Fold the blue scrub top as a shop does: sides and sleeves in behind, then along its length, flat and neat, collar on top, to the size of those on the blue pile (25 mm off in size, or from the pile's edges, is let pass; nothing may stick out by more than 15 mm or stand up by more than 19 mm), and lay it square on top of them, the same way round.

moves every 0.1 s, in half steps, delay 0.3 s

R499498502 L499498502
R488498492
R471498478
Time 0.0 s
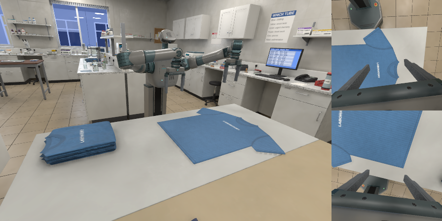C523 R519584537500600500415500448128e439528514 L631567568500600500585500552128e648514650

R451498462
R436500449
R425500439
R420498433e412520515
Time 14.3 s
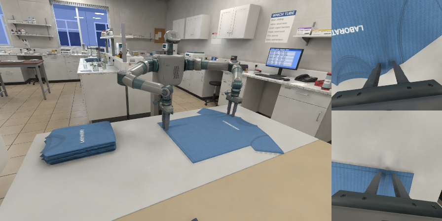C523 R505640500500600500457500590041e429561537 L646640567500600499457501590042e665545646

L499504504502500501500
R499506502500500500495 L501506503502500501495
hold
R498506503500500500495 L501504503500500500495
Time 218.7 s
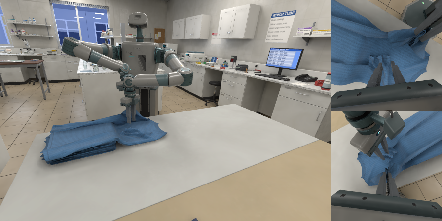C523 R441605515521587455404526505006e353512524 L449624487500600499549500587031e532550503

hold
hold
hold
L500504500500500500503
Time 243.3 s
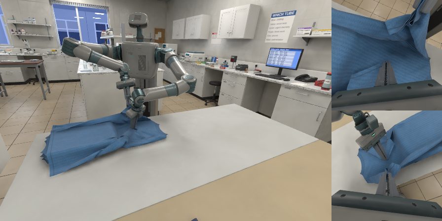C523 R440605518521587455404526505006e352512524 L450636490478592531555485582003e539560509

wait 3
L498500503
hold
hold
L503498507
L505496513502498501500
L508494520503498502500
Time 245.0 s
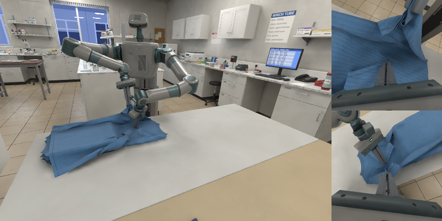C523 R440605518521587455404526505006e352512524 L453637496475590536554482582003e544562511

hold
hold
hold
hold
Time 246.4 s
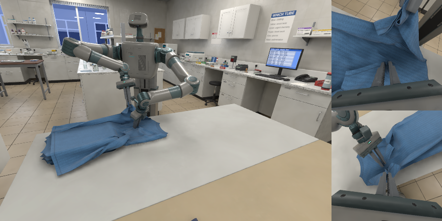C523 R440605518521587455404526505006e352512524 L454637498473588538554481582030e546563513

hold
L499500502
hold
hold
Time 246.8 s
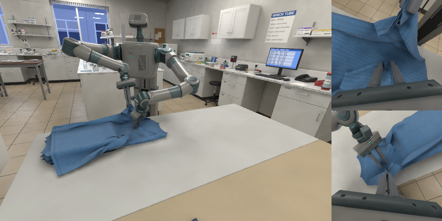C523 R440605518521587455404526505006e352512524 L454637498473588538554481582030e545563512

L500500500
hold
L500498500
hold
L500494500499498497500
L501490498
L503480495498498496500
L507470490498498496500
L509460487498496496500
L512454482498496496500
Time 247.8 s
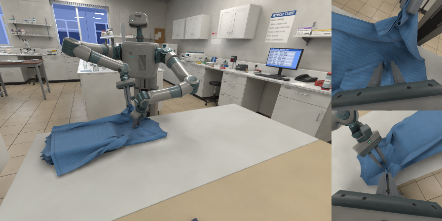C523 R440605517521587455404526505006e352512524 L454637498474589538553480582030e545562512

L515450478496494495500
L517450475496490492500
L516448470493484488500
L516448462493478486500
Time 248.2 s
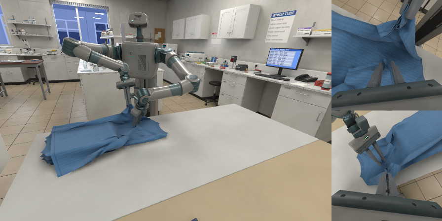C523 R440605518521587455404526505006e352512524 L456631495475590536551480584030e547558511

L515446452492476483500
L517444444491474482500
L517444436491474482500e481446478
L517444432489474480500e479448478
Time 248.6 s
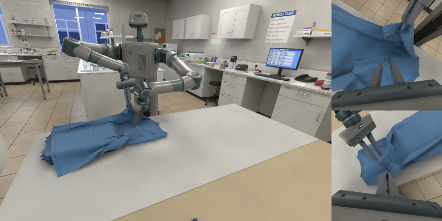C523 R440605518521587455404526505006e352512524 L458623489477592531542480589030e548552510

L517446429491474482500
L517448429491474482500
L516454431491474482500
L516460434491476482500
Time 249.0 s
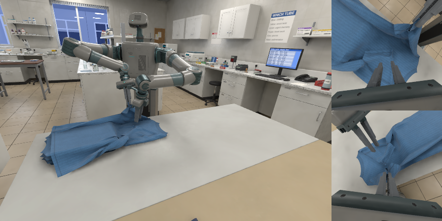C523 R440605518521587455404526505006e352512524 L461614479483596523526482595030e545544506

L515464435490476483500
L516468438491476489500
L514472440491478492500
L513474441491478492500
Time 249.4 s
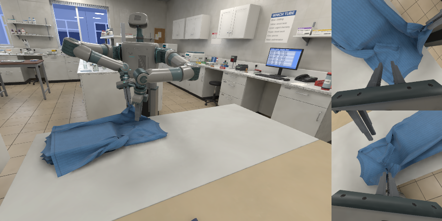C523 R440605518521587455404526505006e352512524 L464607467490598517511484598030e541538504

L513476441491478492500
L511478445490478493500
L511478445492480494500
L510480446492480494500
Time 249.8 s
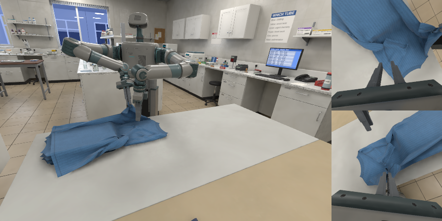C523 R440605518521587455404526505006e352512524 L467602457494599511497489599030e537534502

L510482449493480493500
L508486452493482493500
L507486454492482494500
L509488455492484494500
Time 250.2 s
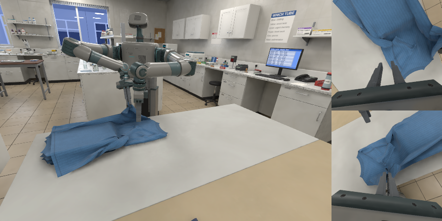C523 R440605518521587455404526505006e352512524 L468600448496600507487492599030e535532501

L506490458493484496500
L506492463493486496500
L505496475
hold
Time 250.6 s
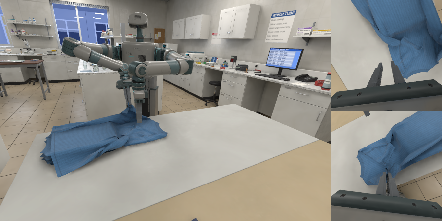C523 R440605518521587455404526505006e352512524 L470598439499600503475497597030e529530500

L499498497498498499500
hold
hold
hold
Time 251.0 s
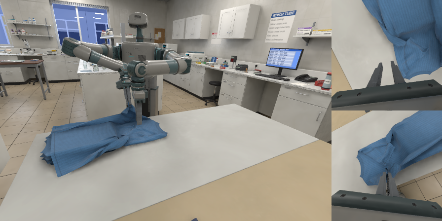C523 R440605518521587455404526505006e352512524 L471597435500600500470500595030e527530499

R501496491
R507494478
R512492465
R515492457502500501500e504480501
R517492451e507478500
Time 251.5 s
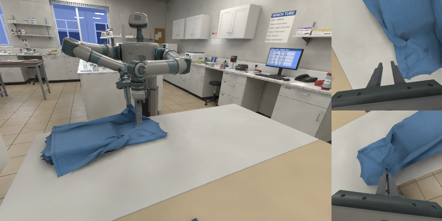C523 R440605517521587455404526505006e352512524 L471597435501600500470500595030e527529499

R518492445503500499500
R520492441503500499500
R520494439503500499500
R523498438503500502500
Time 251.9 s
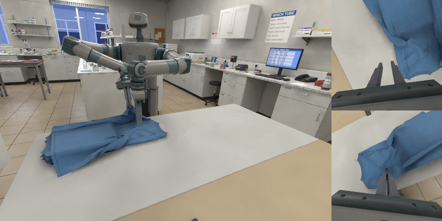C523 R443604509521587456403526505006e354509524 L471597435501600500470500595030e527529499

R523502438504500505500
R526508438504502508500
R524516436505502511500
R524524439505502513500
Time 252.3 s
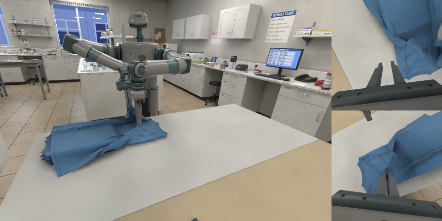C523 R446604499520588458403525506006e357507523 L471597435501600500470500595030e527529499

R523532441505502513500
R523536445505502513500e565518486
R519538450504502512500e564520488
R517538454508502510500e558528489 L499496504
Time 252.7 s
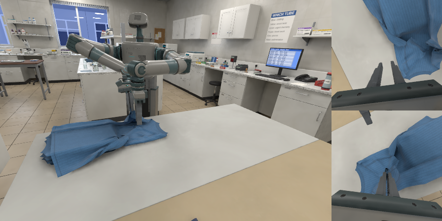C523 R450607488514591460402518508006e366508521 L471597435501600500470500595030e527529499

R515538460510502510500
R513538463513502509500
R512540467514500507500
R510540471513500506500
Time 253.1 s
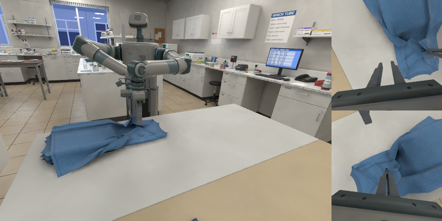C523 R453613480507593464401511510006e376511519 L471597435500600500470500595030e527529499

R511538473511500505500
R509538480510500507500
R507534483510500507500
R505532486508500506500
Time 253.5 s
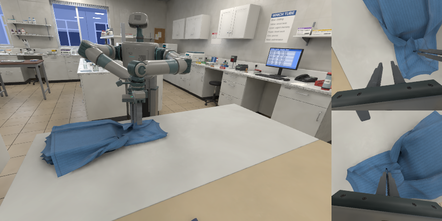C523 R456620474503596472401506511006e383518518 L471597435500600500470500595030e527529499

R504526491508502503500
R502516494
hold
R499500502
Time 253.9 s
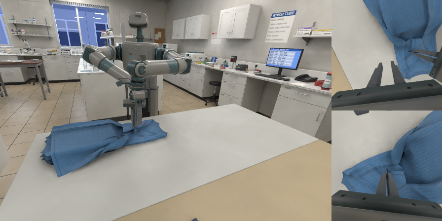C523 R457626471499597478401502511006e388524518 L471597435500600500470500595030e527529499

hold
hold
hold
hold
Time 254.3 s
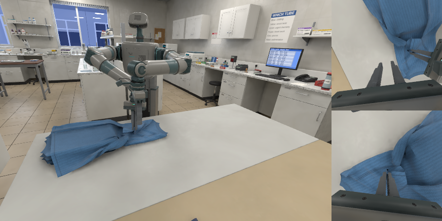C523 R457628470499598479401501512006e389525518 L471597435500600500470500595030e527529499

R499498502500498493500
R501498503498498484500
R501500503499498477500
R501500503497496472500
R501500503499496466500
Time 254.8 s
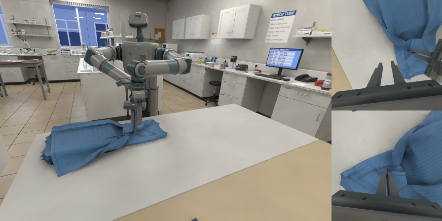C523 R457628470500598479401503511006e387525518 L471597435500600500470500595030e527529499

R502502501499496463500
R501506503498496460500
R501508503499496458500
R501508503500494457500
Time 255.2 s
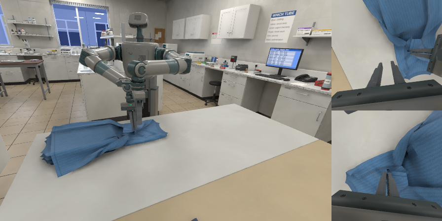C523 R458628470516596479402519509006e375529518 L471597435500600500470500595030e527529499

R499510502502494458500
R497512501504494462500
R494516501506496466500
R494518501510496471500
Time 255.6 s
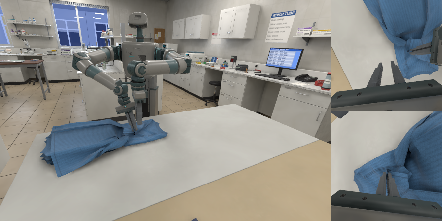C523 R458630470536591479408538507006e364535520 L471597435500600500470500595030e527529499

R493518500510496475500
R494514501510496485500
R493514503
R495510504506498502500
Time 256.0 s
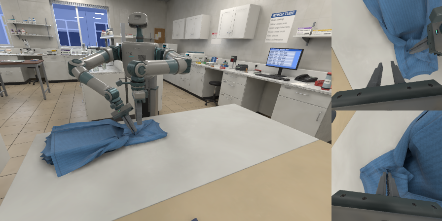C523 R458633470555582484418556507006e354549526 L471597435500600500470500595030e527529499

R495508504505498503500
R496504502
hold
hold
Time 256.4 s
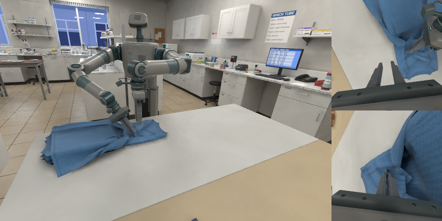C523 R457635470558580489420559508006e354552527 L471597435501600500470500595030e527529499

hold
R499500502501500503526
hold
R501498503501500506500
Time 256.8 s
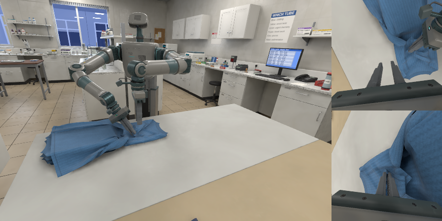C523 R456636470558581490419559508006e354553527 L471597435500600500470500595030e527529499

R498504503501500506500
R499502502502500508500
R499502502502500508500
R501500503502500508500
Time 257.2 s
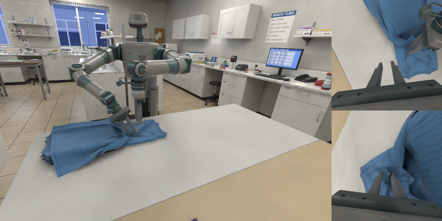C523 R457635470557582490418557508031e355551526 L471597435500600500470500595030e527529499

R499500504502500508500
R498500503502502508500
R498498503502502508500e522480489
R498494503500500510500
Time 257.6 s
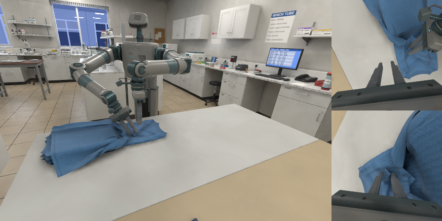C523 R457636470553584491416554509032e357549525 L471597435500600500470500595030e527529499

R498490503501500513500
R498484503500500514500
R495476504500500517500
R494470505499500519500
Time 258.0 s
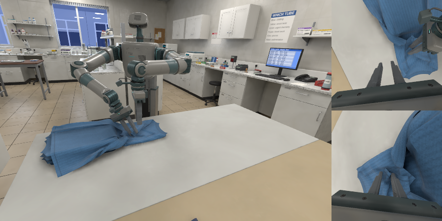C523 R457635470549587491414550509032e360545523 L471597435500600500470500595030e527529499

R493464507499502519500
R492462509499502519500
R490460510500504517500
R489458517500504517500
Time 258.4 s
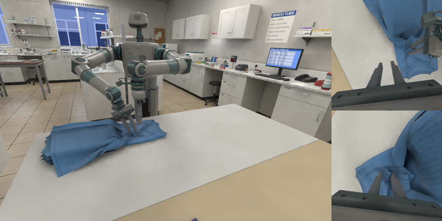C523 R456633470542590492410542510032e363540521 L471597435500600500470500595030e527529499

R485452522500508517500
R481448531500510517500
R476446539503510517500
R474446545503510517500
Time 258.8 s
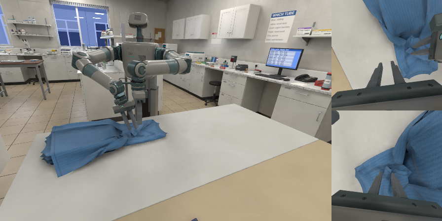C523 R455626472531595491406532512032e366529520 L471597435500600500470500595030e527529499

R472444549502510516500
R472446549502510516500
R470448547502510516500
R471452546503510514500
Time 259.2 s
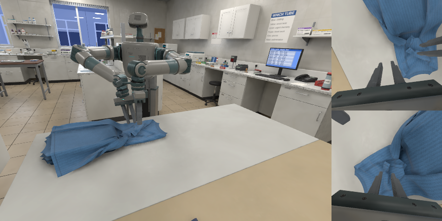C523 R451617477522597490404523517032e366518520 L471597435500600500470500595030e527529499

R474456545503510514500
R476462542505508513500
R479466539508508510500
R480470537509506508500
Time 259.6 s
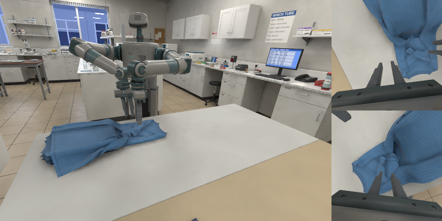C523 R447609485513599490404515523032e365509521 L471597435500600500470500595030e527529499

R479470534509506508500
R480472533507506507500
R480474533507506507500
R483478529507506507500
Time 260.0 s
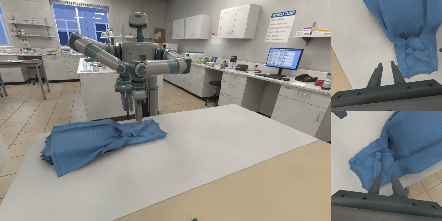C523 R444604491507600493404508528032e365504522 L471597435500600500470500595030e527529499

R483480529508506506500
R485484526507506504500
R486484524507504504500
hold
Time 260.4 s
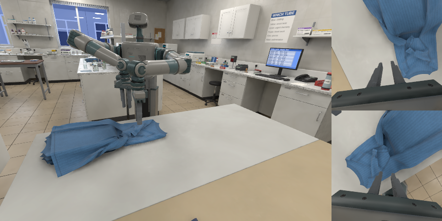C523 R441600495502600497405503531032e364500523 L471597435500600500470500595030e527529499

R493492510
hold
hold
hold
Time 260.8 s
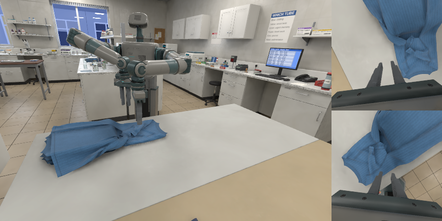C523 R439598499500600500406500533032e364499523 L471597435500600500470500595030e527529499

L496500509500494500504
L492504516500488500500
L489508524500480500500
L487512530500474500500
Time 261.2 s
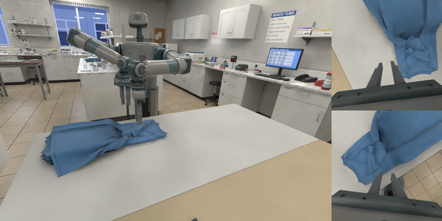C523 R439598499500600500406500533032e364499523 L471597435500600500470500595032e527529499

L486514534500468500500
L486518539500466500500
L485520540500462500500
L484522542500460500500
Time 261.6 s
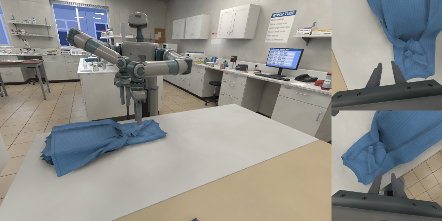C523 R439598499500600500406500533032e364499523 L469599438500600500459500591034e528530499

L482526544500458500500
L482530548500456500500
L482534548500458500500
L482536548500460500500
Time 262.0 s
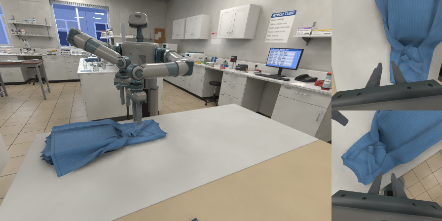C523 R439598499500600500406500533032e364499523 L467603445500600500438500579034e532533500

L482538548500462500500
L483540549502462501500
L485540548502464501500
L484542545500464500500
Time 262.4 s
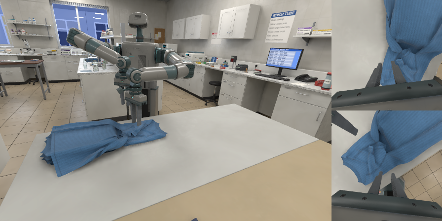C523 R439598499500600500406500533032e364499523 L464609453500600500422500562034e534537501

L485542543500466500500
L485542540500468500500e499524504
L489540538500472500500
L489536534500474500500
